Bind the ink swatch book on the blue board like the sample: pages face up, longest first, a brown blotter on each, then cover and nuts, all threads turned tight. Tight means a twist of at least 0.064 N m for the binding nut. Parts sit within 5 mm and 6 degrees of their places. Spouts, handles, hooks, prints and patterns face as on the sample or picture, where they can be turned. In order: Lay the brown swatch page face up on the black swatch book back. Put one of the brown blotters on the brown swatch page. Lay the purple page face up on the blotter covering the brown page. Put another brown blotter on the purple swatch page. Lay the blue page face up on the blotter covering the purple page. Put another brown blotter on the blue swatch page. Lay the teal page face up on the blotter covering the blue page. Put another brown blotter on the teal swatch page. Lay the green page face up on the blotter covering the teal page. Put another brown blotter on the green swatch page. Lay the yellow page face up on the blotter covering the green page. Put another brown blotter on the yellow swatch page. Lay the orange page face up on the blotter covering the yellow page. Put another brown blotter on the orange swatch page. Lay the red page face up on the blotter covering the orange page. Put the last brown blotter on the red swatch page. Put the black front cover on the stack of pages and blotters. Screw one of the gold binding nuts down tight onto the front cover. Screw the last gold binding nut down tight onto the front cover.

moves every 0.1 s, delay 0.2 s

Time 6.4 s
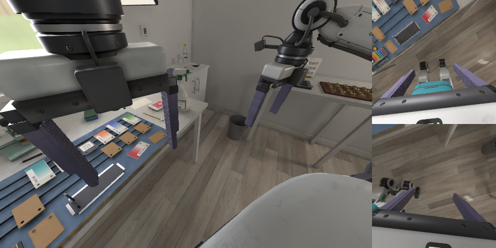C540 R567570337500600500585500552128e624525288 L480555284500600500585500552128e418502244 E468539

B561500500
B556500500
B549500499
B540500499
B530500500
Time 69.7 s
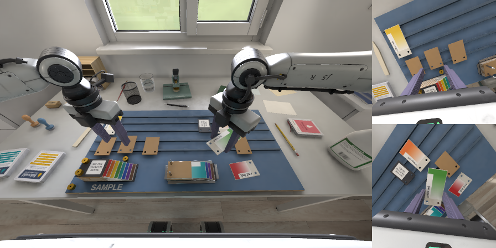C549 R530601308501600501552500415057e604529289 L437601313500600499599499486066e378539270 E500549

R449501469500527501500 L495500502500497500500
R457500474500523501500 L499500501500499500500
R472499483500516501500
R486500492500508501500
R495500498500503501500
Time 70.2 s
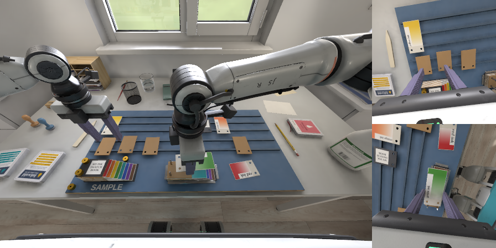C549 R503602292501600500506500400057e578524299 L431602316500600500600500502066e375540265 E500549

hold
R500500500
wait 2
R498500500
R495500500
R491501500
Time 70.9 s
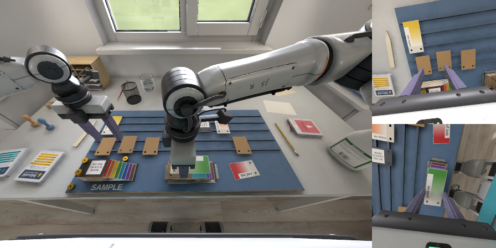C549 R500602291500600500501500400057e574524300 L431602316500600500600500502066e375539266 E500549

R490502500
R494505499
R498508500
R499511500
R500514500
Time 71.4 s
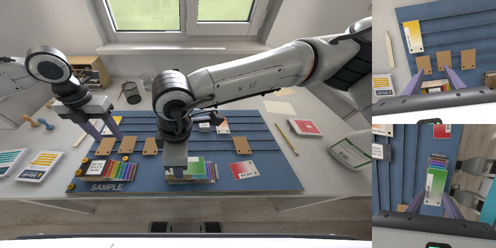C549 R496603290500600500501500400057e570525300 L431602316500600500600500501066e375539266 E500549

R500515500
R500514500500500500510
R500509500500500500509
hold
R500500500
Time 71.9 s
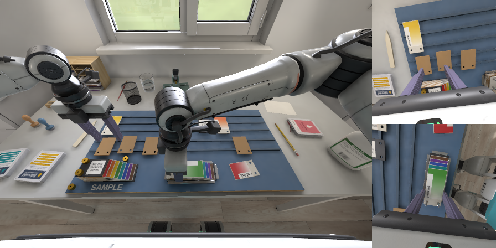C549 R496611290500600500501500400057e569528301 L431602316500600500600500501066e375539266 E500549

R500500500
hold
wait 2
R500496500
R501493501
R503493502500498500500
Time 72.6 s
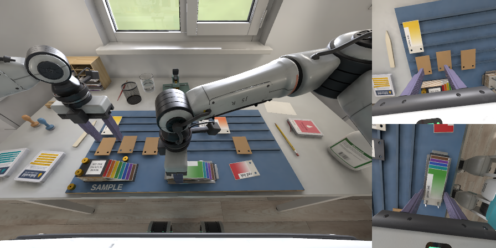C549 R496611290500600500502500400066e569529301 L431602316500600500600500501066e375539266 E500549

R509495504500493500500
R522497509500484500500
R536499516500474500500
R549500522500465500500
R557500525500459499500e557502481
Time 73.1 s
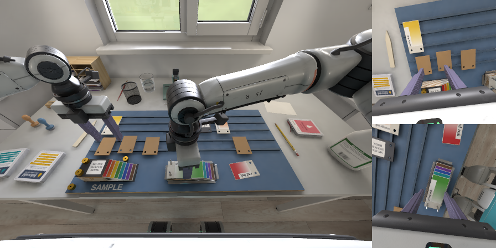C549 R503608294500600500519500402066e575528300 L431602316500600500600500502066e375539266 E500549

R560500526500456499500
R560500527500455499500
R560501527500455499500
R559500526500457499500
R553500523500461499500
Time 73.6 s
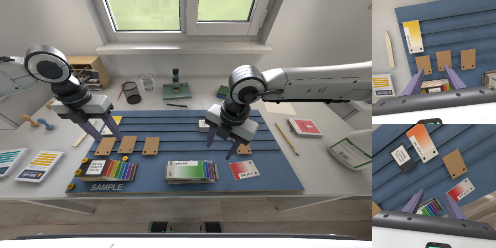C549 R535608308499600500583501445066e604531289 L431601316500600500600500501066e375539265 E500549

R543500520500467499500
R528500513500479499500
R514500507500489499500e504496495
R505500503e500495499
Re500499500
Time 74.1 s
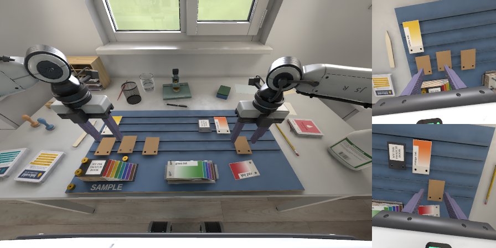C549 R558608317499600499600501498066e620534276 L431601316500600500600500502066e375539265 E500549

hold
hold
hold
R500501500
R500504499
R501510499
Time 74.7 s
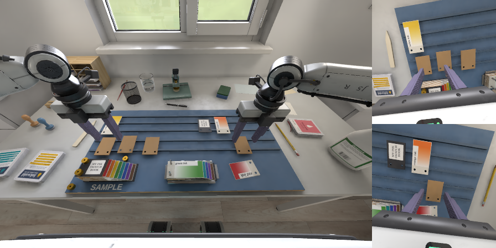C549 R558608318500600500600500501066e620533276 L431601316500600500600500501066e375539266 E500549

R501515500
R501516500
R500514499500500500488
R500508500
R500503500
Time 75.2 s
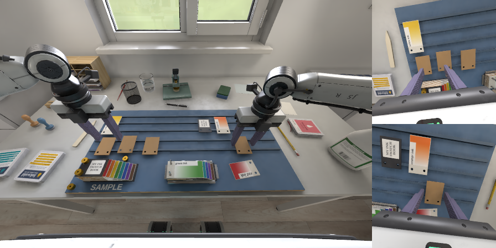C549 R559614318500600500600500500066e620536276 L431601316500600500600500501066e375539266 E500549

hold
R500500500
hold
R500500500500500500496
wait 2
R500494500 L497500504
R499485500 L493500511
R497473499500502500500 L484500527
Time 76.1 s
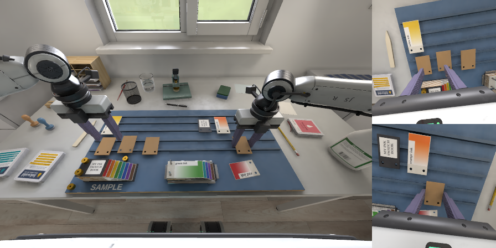C549 R559616318500600500600500500057e620536277 L431601316500600500600500501066e375539266 E500549

R493466496500506500500 L475501541
R480473491500515500500 L472508547
R467486485500525500500e483486515 L473514545e513502517
R455495479500535500500 L480515532
R446498474500541501500 L489512518
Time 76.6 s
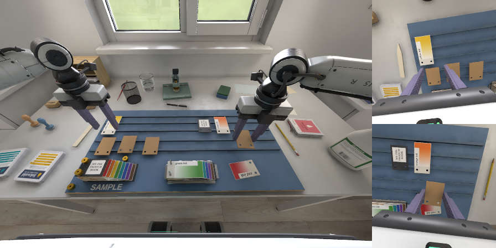C549 R554603316500600500599500489057e619532277 L421602332501600499600500502066e378540271 E500549

R442500473500544501500 L495507507
R442500473499546501500
R442500473499546501500e450487524 L500500500
R443500474500544501500
R450500477500539501500
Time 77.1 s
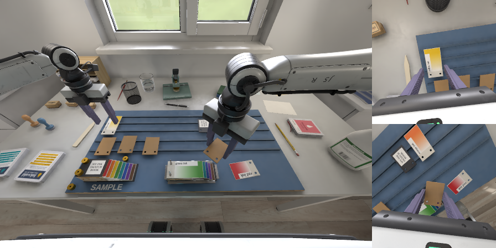C549 R526601302501600500564500423057e599526291 L415608341500600500600500501066e381541274 E500549

R459500481500533501500
R474500488500521501500
R487500494500511501500
R495500498
R499500500500501501500
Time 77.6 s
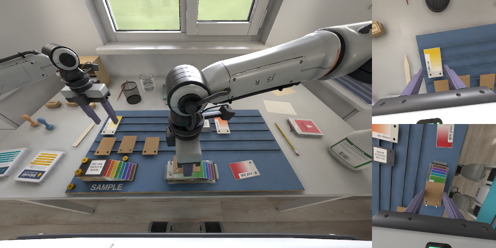C549 R502601291501600500505500400057e575520299 L415608341500600500600500501066e381541274 E500549

hold
hold
hold
R497500500 L500501500
R495500500
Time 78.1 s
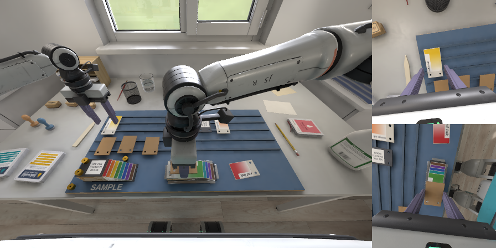C549 R500601291499600500501500400057e574520299 L415608341500600500600500501066e381541274 E500549

R492501500 L500503500
R490502500 L501506499
R493505500 L501508499500501500500
R498508500 L500510500
R500511501 L500511500
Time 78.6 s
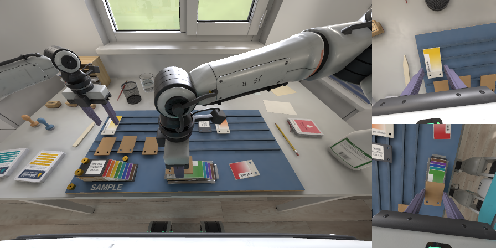C549 R497602290499600500502500400057e571521299 L416610341500600500600500501066e381542274 E500549

R500513501 L500511500
R500514500 L500509500
R500513499500500500510 L500507500500500500488
R500508500500500500509 L500504500
R500503500 L500502500
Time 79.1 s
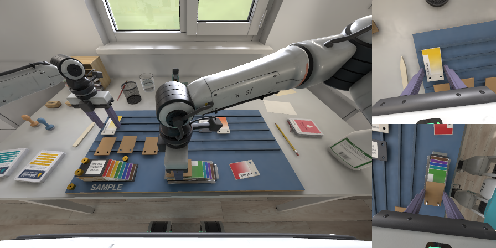C549 R496609291499600500501500400057e570524300 L415615341500600500600500501066e381544274 E500549

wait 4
L500500500500500500496
hold
hold
R500493500 L500493500
R501485501 L501484500
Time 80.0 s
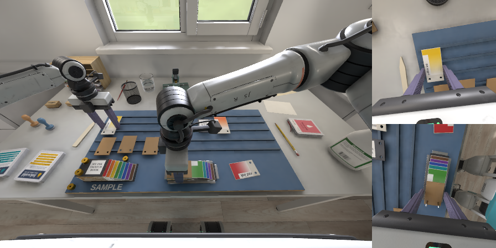C549 R496610291499600500501500400066e569525301 L415616341500600500600500501057e381545274 E500549

R504480502500497500500 L504472498500501500500
R511480504500493500500 L509465495500504500500
R528487510500483500500e529493493 L521473487500512500500e501488500
R544496517500472500500 L535487479500519500500e501493501
R556500521500464499500 L547496472500525500500e505497506
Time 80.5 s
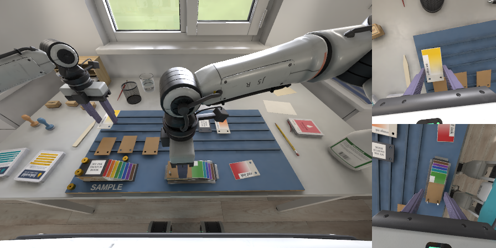C549 R500602292499600500510500400066e573522299 L419603339500600501600500496057e381541274 E500549

R562501523500459499500 L555499468499529500500
R565500525500457499500 L558500466499530500500
R566501525500457499500 L557501466499530500500
R565500525500457499500 L557500466499531499500e521497520
R564500525500458499500 L557500465499531499500
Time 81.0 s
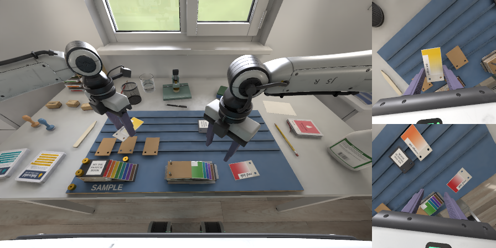C549 R532602304499600500573500432066e603526289 L446602323499600501585501447057e385540278 E500549

R558499523500462499500e532507469 L557500466499530500500
R549499519501467499500e521502476 L558500466500530499500
R533500513501478499500 L558501466500530499500
R517500507500489499500 L556500467499530499500
R506500503500495499500 L550499470499527500500
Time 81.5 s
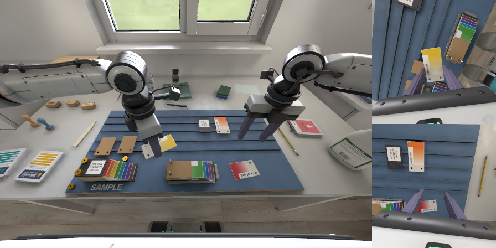C549 R563601316499600500600501494066e623531272 L478601304499600501541501409057e401538292 E500549

R501500501 L541500475500522499500
L527500484500514499500
L513500492499507499500
L505500497
hold
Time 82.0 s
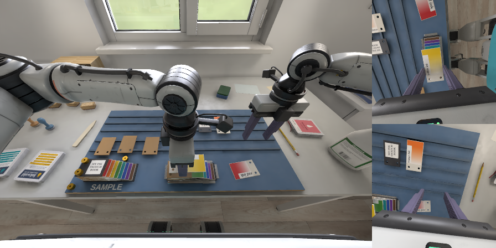C549 R566601317500600500600500501066e624532270 L500601291499600500502500400057e425538301 E500549

hold
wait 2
L497500500
L494500500
L491501500
L490502500
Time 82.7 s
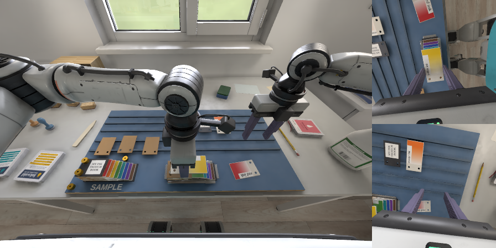C549 R566601317500600500600500501066e624532270 L500601291500600500501500400057e426538301 E500549

L494504500
L498507500
L499510500
L499512500
L500513500501500500500
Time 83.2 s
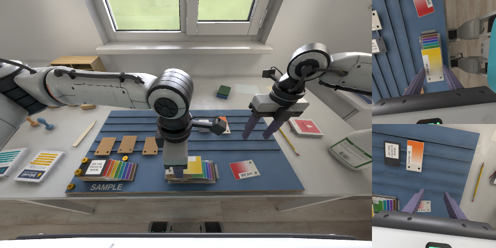C549 R566601317500600500600500501066e624532270 L496603291500600500501500400057e422539300 E500549

L501512500501500500510
L500508500500500500509
hold
hold
hold
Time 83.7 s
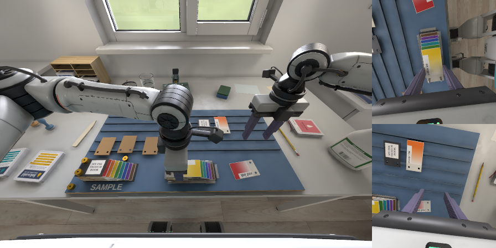C549 R566601317500600500600500501066e624532270 L496609291500600500501500400057e422543300 E500549

hold
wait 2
L500493500
L500486501500499500500e500489500
L496482504500494500500
L491482508500486500500
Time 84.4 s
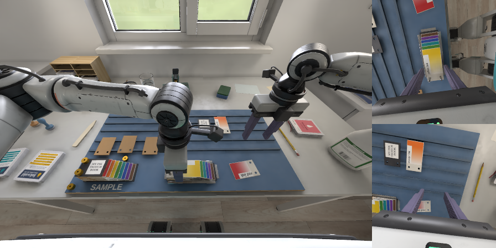C549 R566601317500600500600500501066e624532270 L496607291500600500501500400066e422542300 E500549

L482489516500473500500
L475496523500461500500
L470500527500454500500
L468500529500451500500e472497487
L467500530500450500500
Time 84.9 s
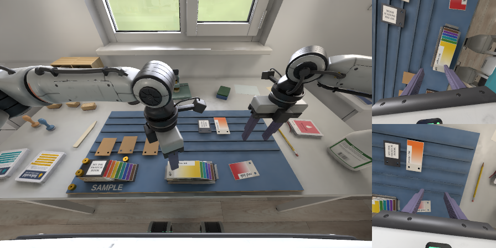C549 R566602317500600500600500501066e624532270 L487602299500600500548500412066e414539298 E500549

L468501530500451500500
L472508527500455500500
L476515522500462500500
L484515515500475501500
L491511508500487501500
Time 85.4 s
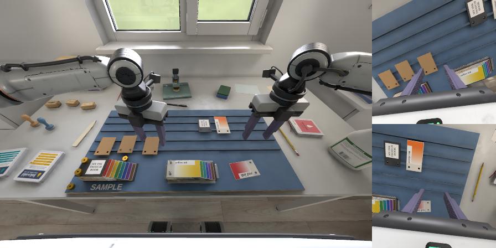C549 R566601317500600500600500501066e624532270 L470603314500600500599500483066e400538291 E500549

L497506503
hold
hold
hold
hold
L500501499
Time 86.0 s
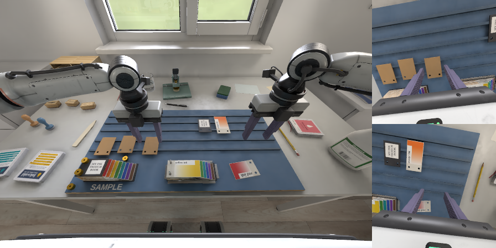C549 R566601317500600500600500501066e624532270 L467608317500600500600500501066e398541289 E500549

L499504498
L498510498e497501498
L498515499
R500500500 L499516500
L500514500500500499488
L500508500
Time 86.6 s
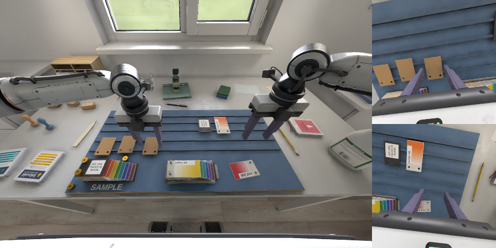C549 R566601317500600500600500501066e624532270 L466613317499600500600501501066e397542289 E500549

L499503500
L500501500
hold
hold
L500500500500500500496
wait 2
R498500502 L500494500
R494500507 L500486500
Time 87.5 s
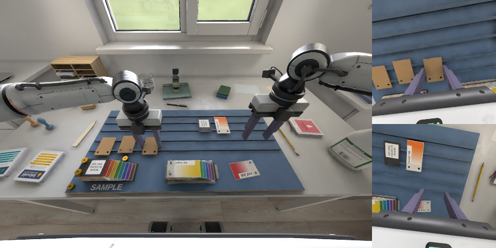C549 R566601317500600500600500501066e624532270 L466616317500600500600500501057e397544289 E500549

R485500517 L501474499500502501500
R476500526 L504467497500505501500
R468501535 L511473492500514500500
R463503541 L519484485500525500500
R465509539 L527494480500535500500e518495511
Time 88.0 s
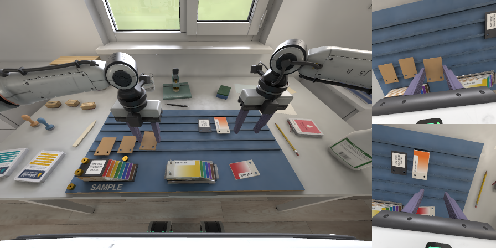C549 R558601326500600499600500501066e618531278 L467604316500600500600500494057e397540289 E500549

R472515532 L532498476499542500500e522496513
R483514520 L534500474499545500500e527497514
R492510510 L534500473500545500500
R497505504 L534500473500545500500
L533500474500544499500
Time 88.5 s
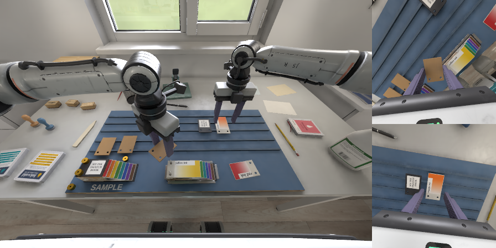C549 R543607342500600499600500501066e599533293 L484601304499600500570500429057e408537295 E500549

L529500478499539499500
R501500500 L524500482500531500500
L515501488500520500500
L507500494500510499500
L502500498
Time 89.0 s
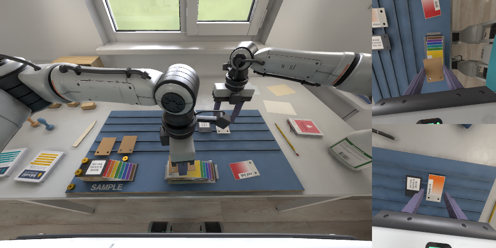C549 R543608343500600500600500501066e599534293 L499601292499600500506500400057e424538301 E500549

L501500500
hold
hold
hold
L497500500
R500501500 L495500500
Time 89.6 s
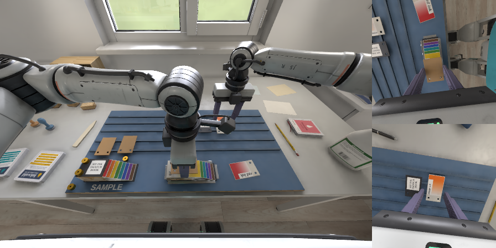C549 R543608343500600500600500501066e599534293 L500601291500600500501500400057e426538301 E500549

R501503500 L492501500
R502506499 L490502500500501501500
R501509499 L493504500
R501510499 L497507500
R501511500 L499510500
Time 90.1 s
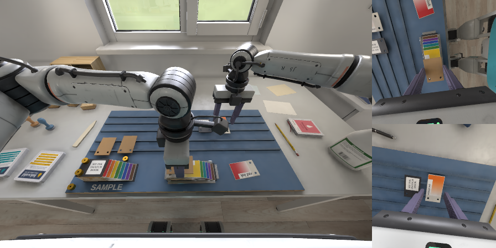C549 R543610342500600500600500501066e599535293 L497602291500600500501500400057e423539301 E500549

R500511500 L500511500
R499509500 L500512500
R500506500500500500488 L500511500500500499510
R500504500 L500507500500500499509
R500502500
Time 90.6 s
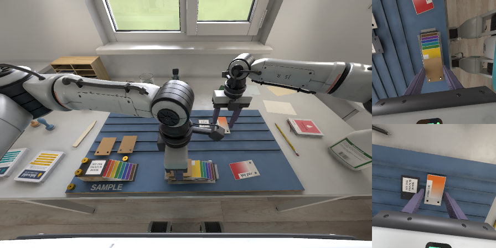C549 R543615342500600500600500501066e599537293 L496608291499600500501500400057e422541300 E500549

R500501500
hold
hold
R500500500500501500496
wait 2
R500494500 L500493500
